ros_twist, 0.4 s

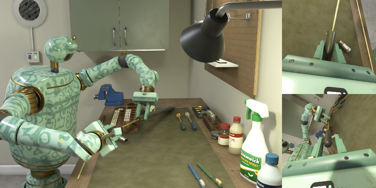R 525 -327 1043, 9 99 -11, 62 -14 -77, 34. L 551 -22 1013, -3 -63 -78, -100 7 -1, 28. Base. Camera 892 -1304 1397, -25 95 -20, 97 26 -1

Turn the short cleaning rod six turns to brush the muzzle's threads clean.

right_twist: {linear: {x: 0.000, y: 0.002, z: 0.002}, angular: {x: -0.19, y: -2.03, z: 0.24}}
right_gripper: {position: 0.034}
left_twist: {linear: {x: 0.000, y: 0.000, z: 0.000}, angular: {x: 0.00, y: 0.00, z: 0.00}}
left_gripper: {position: 0.000}
cmd_vel: {linear: {x: 0.000, y: 0.000}, angular: {z: 0.000}}
